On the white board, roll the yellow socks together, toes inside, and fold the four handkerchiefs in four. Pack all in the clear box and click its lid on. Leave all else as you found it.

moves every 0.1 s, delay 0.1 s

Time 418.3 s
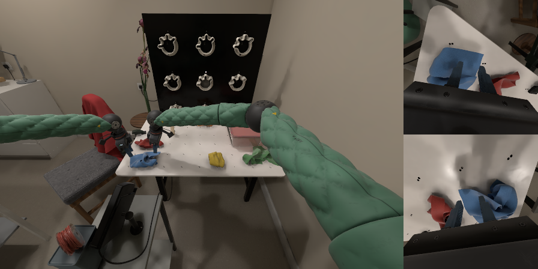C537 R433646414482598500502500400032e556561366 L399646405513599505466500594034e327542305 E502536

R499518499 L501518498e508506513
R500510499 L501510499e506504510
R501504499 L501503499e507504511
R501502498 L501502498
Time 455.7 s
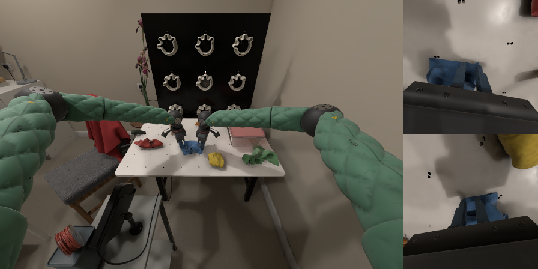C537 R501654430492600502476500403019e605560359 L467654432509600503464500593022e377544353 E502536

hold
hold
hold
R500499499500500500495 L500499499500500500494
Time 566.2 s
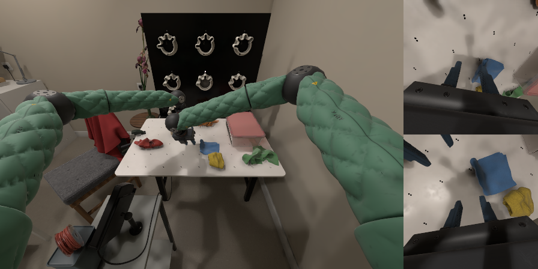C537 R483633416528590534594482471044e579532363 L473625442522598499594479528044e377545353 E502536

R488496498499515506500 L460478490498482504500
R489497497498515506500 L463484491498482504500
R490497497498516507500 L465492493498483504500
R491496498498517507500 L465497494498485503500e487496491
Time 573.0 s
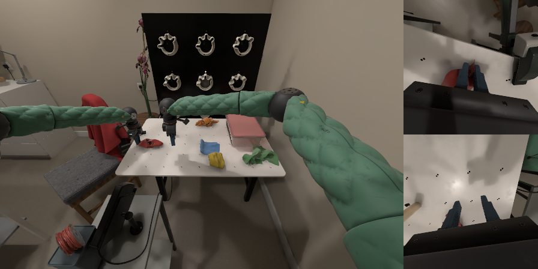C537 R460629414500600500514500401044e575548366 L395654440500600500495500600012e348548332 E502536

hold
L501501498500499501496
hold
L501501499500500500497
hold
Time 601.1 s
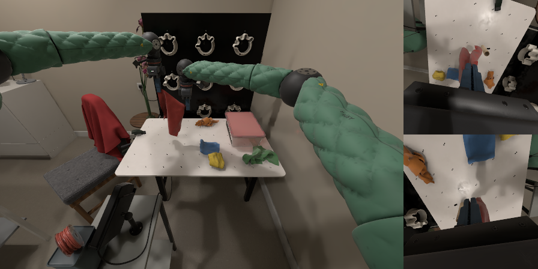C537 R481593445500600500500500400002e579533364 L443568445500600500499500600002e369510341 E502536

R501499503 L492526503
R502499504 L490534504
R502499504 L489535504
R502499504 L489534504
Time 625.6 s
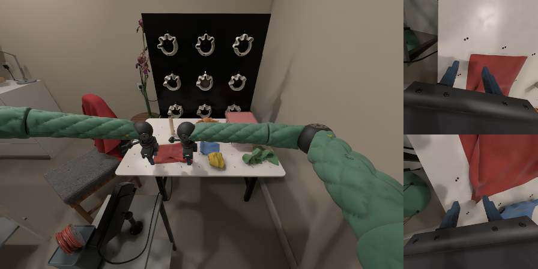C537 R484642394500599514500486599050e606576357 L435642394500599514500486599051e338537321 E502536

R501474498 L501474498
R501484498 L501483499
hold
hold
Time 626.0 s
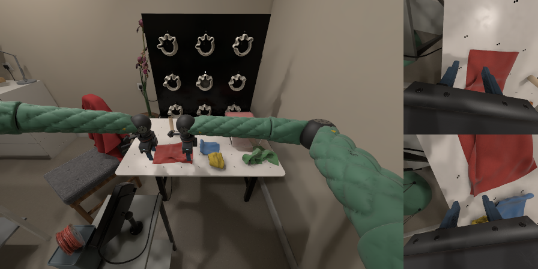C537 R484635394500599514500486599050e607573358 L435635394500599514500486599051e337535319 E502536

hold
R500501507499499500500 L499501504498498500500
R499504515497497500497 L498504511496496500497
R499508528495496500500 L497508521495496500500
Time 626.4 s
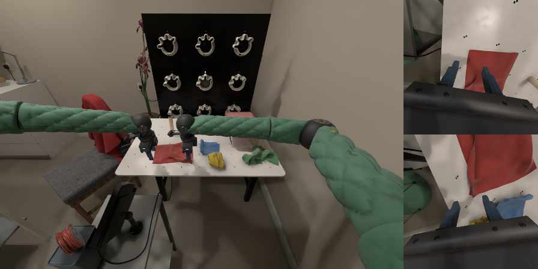C537 R484636397500599512498488599047e605573358 L434636396500599511497489599051e338536321 E502536

R499512537495496500500 L496512529496496500500e520505523
R498513542495496500500 L495513533496496500500
R498513540496496500500 L494512531496496500500
R499509531496496500500 L496509524495495500500
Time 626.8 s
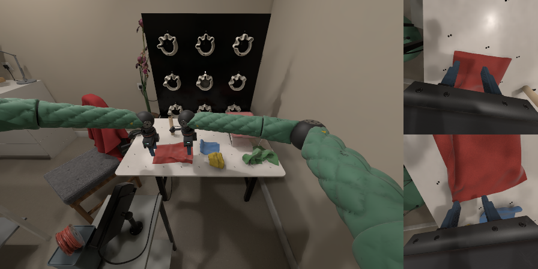C537 R483642413500600504492496600047e598575359 L432642409500600504491496600048e345537328 E502536

R500506520496497500500 L497505516496496500500
R500501510 L500501507498497500500
L500499502
R501498499
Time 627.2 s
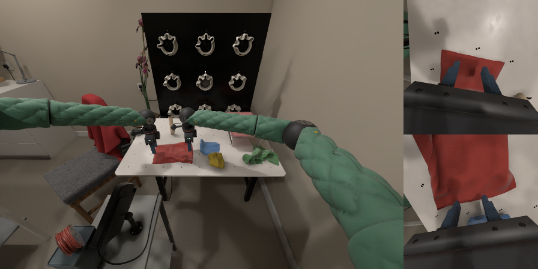C537 R482644419500600500489500599047e594576360 L431644413500600500487500599048e347539331 E502536

hold
hold
hold
R500499500 L500499499
L500499499
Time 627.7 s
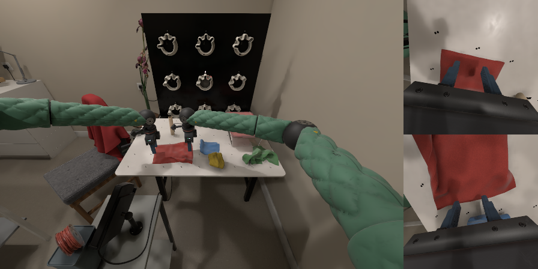C537 R482644419500600500489500599047e594576360 L431644413500600500487500599048e347539331 E502536

hold
hold
R501505499 L501505499
R501512499 L501512499
R501518499 L501518499
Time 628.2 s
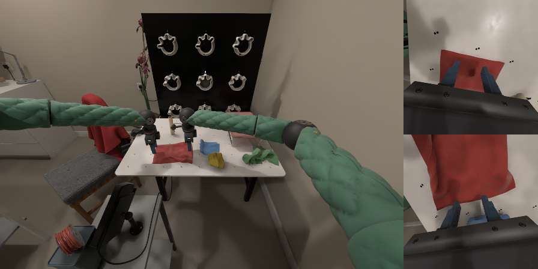C537 R482646419500600500489500599047e594578360 L431646414500600500487500599048e348540331 E502536

R501518500 L500517499
R501514499 L501513499
R501508498 L501508499
R501504498 L501505499
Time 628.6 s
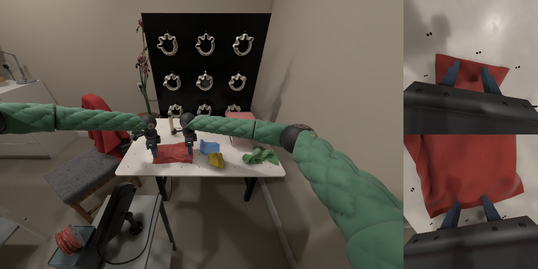C537 R482653419500600500489500599047e593581359 L431653413500600500487500599048e349544332 E502536

R501502499 L501502499e507505507
R501501499500499500497 L501500499e508501507
R500501499500499500496 L501500499500500500497e506504506
Le505507505
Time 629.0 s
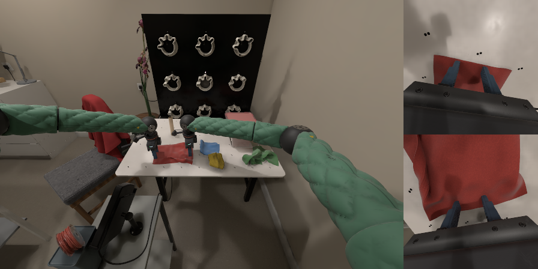C537 R482653420500600500489500599043e593581360 L431653414500600500487500599045e349543333 E502536

R500501500500500500496 L500501499500500500494
R501501499500500500497
L500500499
hold
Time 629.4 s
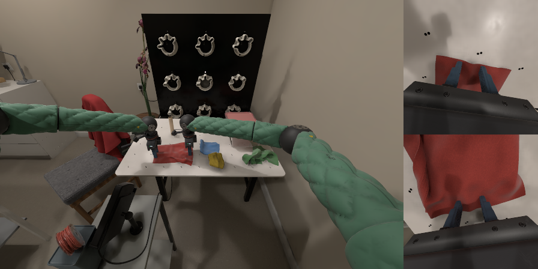C537 R482654420501600500489500599039e592581360 L431654414500600499487501599039e349544333 E502536

R501501499500501501493 L500500499501500501494
hold
R501501499500500500492
L500500499500500500500
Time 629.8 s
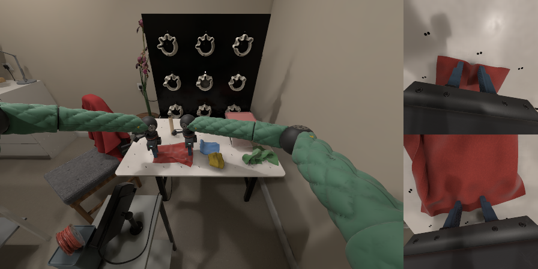C537 R482654420500600500489500599032e593581360 L431654414500600500487500599033e349543334 E502536

R501501499500500500495 L500500499500500500494
hold
hold
R501501499500500500493 L500500499501500500494
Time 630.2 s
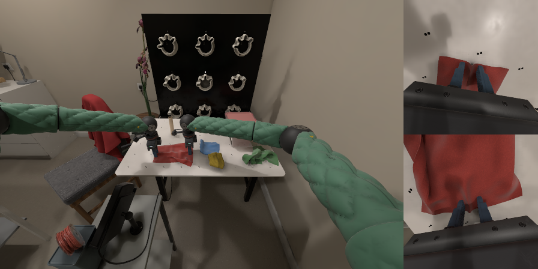C537 R482654420500600500489500599027e593581360 L431654414500600499487501599027e349544334 E502536

hold
hold
hold
R501501499500500500495 L500500499500500500494
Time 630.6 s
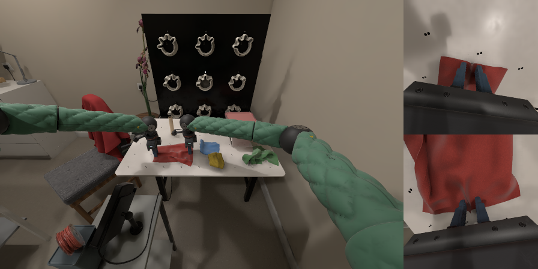C537 R482654420500600500489500599020e592581360 L431654414500600500487500599021e349544333 E502536

hold
hold
hold
R501501499500500500494 L500500499500500501495
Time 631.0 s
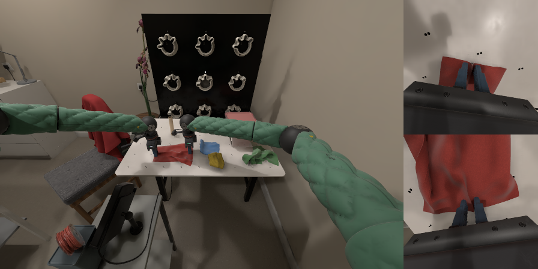C537 R482654420500600500489500599016e592581360 L431654414501600500487501599015e349544333 E502536

hold
hold
L500500499501500500500
R501501499500500501496 L500500499501500500497
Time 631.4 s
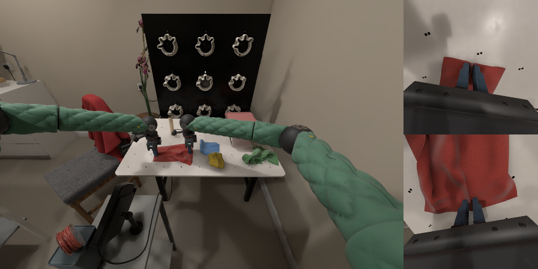C537 R482654420501600500489500599010e592581360 L431654414500600499487501599010e349544334 E502536

hold
R501501499500500500504
hold
R501501499500500500495 L500500500500500500497
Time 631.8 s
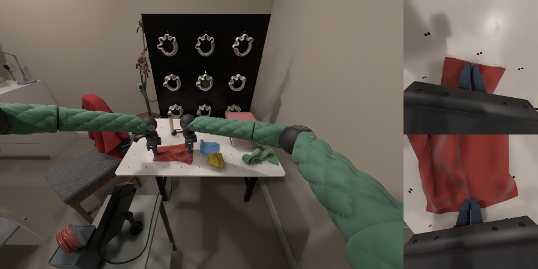C537 R482654420500600500489500599005e592581360 L431654414500600500487500599005e349544333 E502536

hold
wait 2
R501500499
R501499499 L500499499501500501504
hold
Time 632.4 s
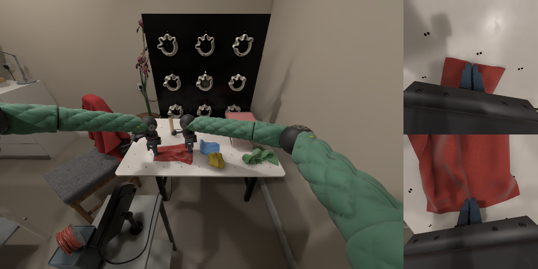C537 R482654420500600500489500599002e593581360 L431654414500600500487500599002e349544333 E502536

L500498499500500500500
hold
hold
hold
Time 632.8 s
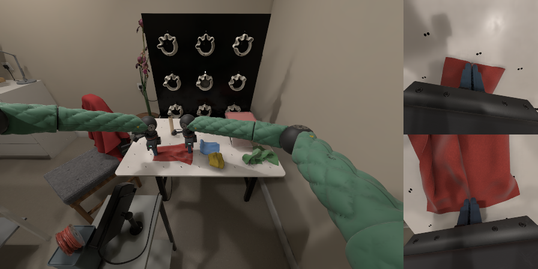C537 R482654419500600500489500599002e593581359 L431654414500600500487500599002e349544333 E502536

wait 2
L501499499
R501498499 L501498499
R501494499 L501494499500501500500
R501488499500501500500 L501488499
R501479500 L501479500500502500500
R501472500500501500500 L501472501
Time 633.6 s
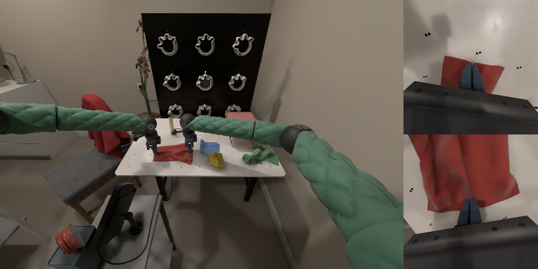C537 R482650419500600500490500599002e593579359 L431650414500600500489501599002e348542332 E502536

R501468500 L502468503501502500500
R501466501500501500500 L502465504500502501500e506488504
R502461506500502500500 L502461509500503501500e507487505
R503457510500503500500 L502457516500503500500e510485507
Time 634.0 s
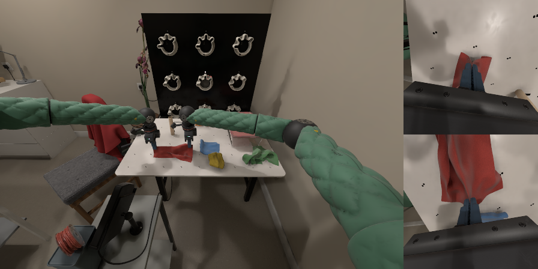C537 R482637421500600500491500600002e594573361 L431636416500600500492500600002e348536331 E502536

R504456516500504500500 L503458522500503500500e514488511
R504465520500504500500 L504463527500503500500
R506476528500503500500 L506476534500503500500
R507487534500502500500 L507487540500502500500
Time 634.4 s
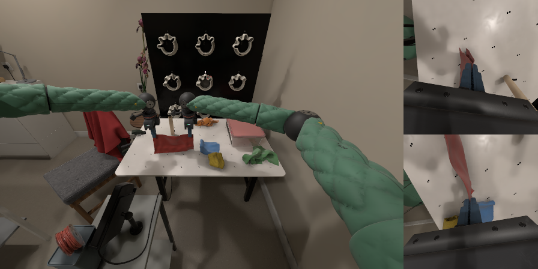C537 R483623428500600500496500600002e592565362 L432623426500600500496500600002e353531335 E502536

R509494541500502500500 L509494545500502501500
R509495543 L509495546501502501500
R509496536501502500500 L508496538501502500500
R506496524 L506495526e528506520
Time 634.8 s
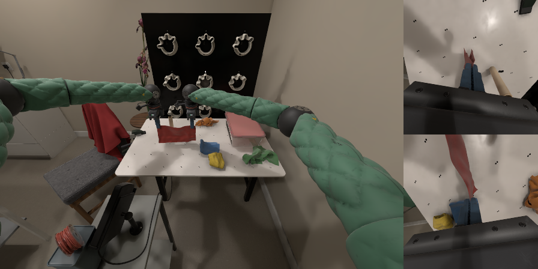C537 R486621444500600499498501600002e584563363 L435621444500600499499501600002e364533344 E502536

R504496512 L503496512e519507514
Le513507510
hold
hold
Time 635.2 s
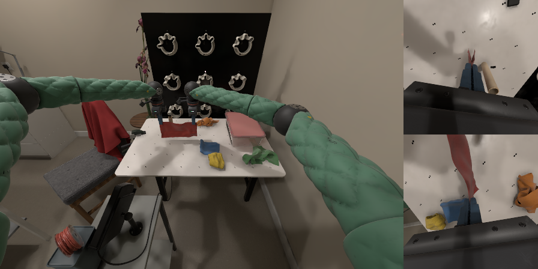C537 R488620449500600500499500600002e583562364 L436620449500600500499500600002e367533345 E502536

L501499500
hold
hold
hold
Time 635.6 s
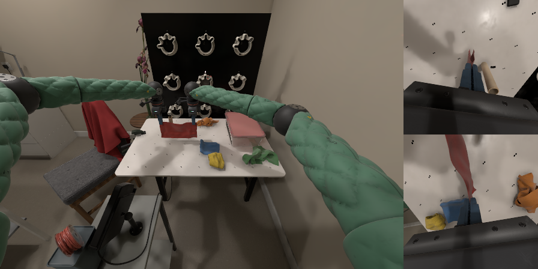C537 R488621449500600500499500600002e582562364 L436621449500600500499500600002e367533345 E502536

hold
hold
hold
hold
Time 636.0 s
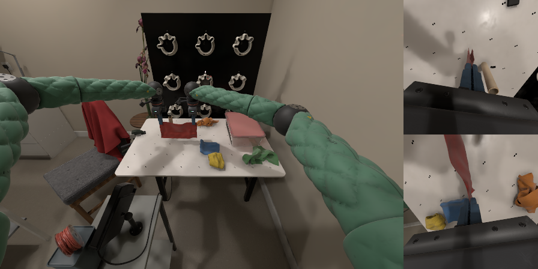C537 R488621449500600500499500600002e583562364 L436621449500600500499500600002e367533346 E502536

hold
hold
hold
hold
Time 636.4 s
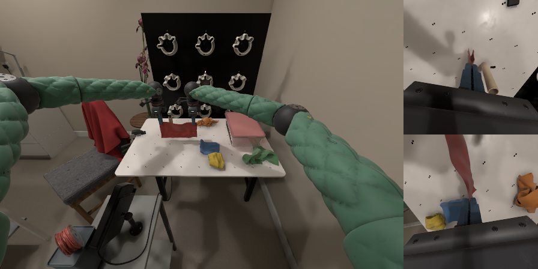C537 R488621449500600500499500600002e583562364 L436621449500600500499500600002e367533345 E502536

hold
hold
hold
hold
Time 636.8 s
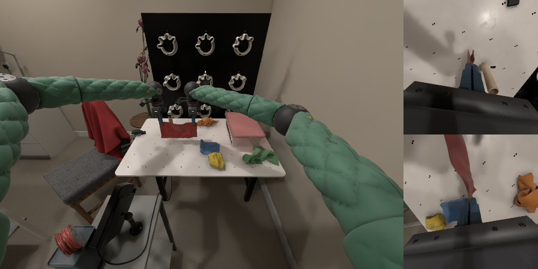C537 R488621449500600500499500600002e583562364 L436621449500600500499500600002e367533345 E502536

hold
hold
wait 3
R501503502501500500500 L500503502501501500500
R502508506502500500500 L500508506502501500500
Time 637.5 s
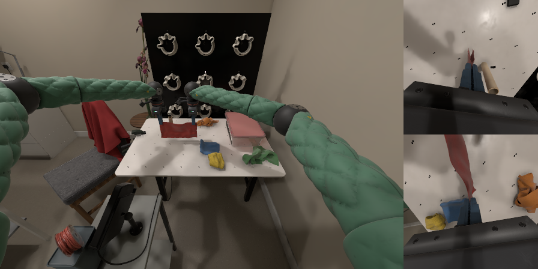C537 R488622450500600501499499600002e582562364 L436622450500600500500500600002e367533346 E502536

R502514507503500500500 L500513508503500500500
R502515506503501500500 L500515506503500500500
R502514499504501501500 L500514498504500500500
R501510490505500501500 L501511490505500500500
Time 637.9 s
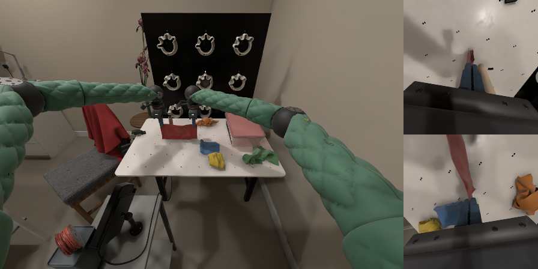C537 R488628452500600504500496600002e582565363 L435628451500600504500496600002e368536346 E502536

R501509481505500500500 L501509482505500500500
R500510477505500500500 L501509477505500500500
R501512477505500500500 L500511476505500500500
R501514478505500500500 L500513478506500500500
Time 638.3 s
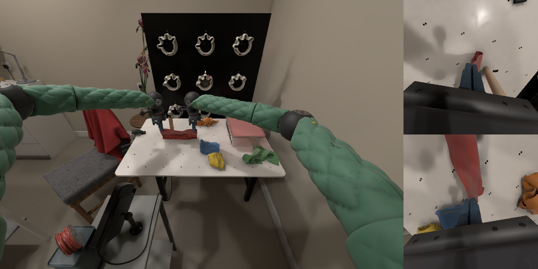C537 R488632444500599512500488599002e590568362 L435632444500599512500488599002e361537342 E502536

R501515479506500500500 L501515479506500500500e493505495
R500515479506500500500 L501515479506500500500e494506496
R501515478506500501500 L501515478506500500500
R501516478506500501500 L501516477506500500500
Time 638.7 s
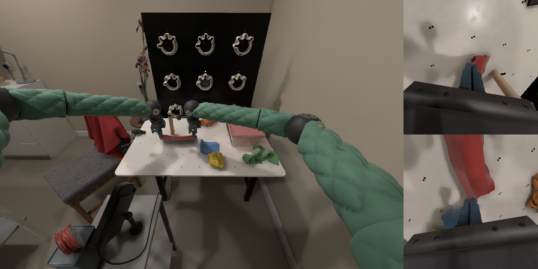C537 R488640435500598521500479598002e597571360 L435640434500598521499479598002e355537337 E502536

R501517479506500500500 L500517478506500500500
R501517481506500500500 L501516481506500500500
R500517481505500500500 L500517481505500500500
R501516482505500500500 L501516482505500500500
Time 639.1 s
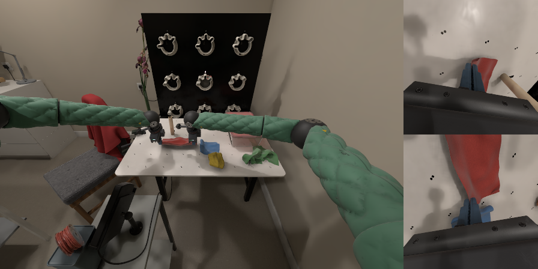C537 R488647428500596528500472596002e602575358 L435646428500596528500472596002e350540334 E502536

R501513485505500500500 L501513485505500500500
R501510488505500500500 L500509488505500500500e498514499
R500504493 L501504493e500513501
hold
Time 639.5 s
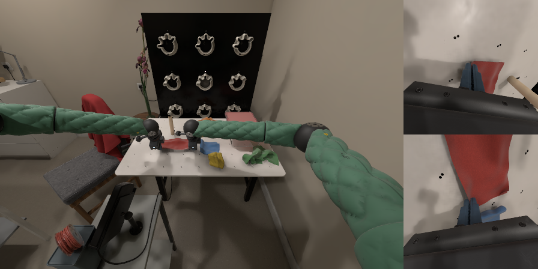C537 R488651423500594534500466594002e604578357 L435651423500594534499466594002e347544331 E502536

hold
hold
hold
hold
R501497499
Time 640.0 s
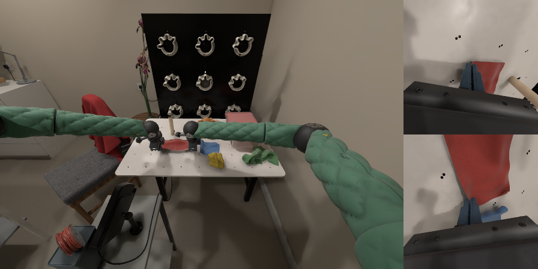C537 R488652424500594534500466594002e603578357 L436652423500594534499466594002e347545331 E502536

L501497498
hold
L501497499
hold
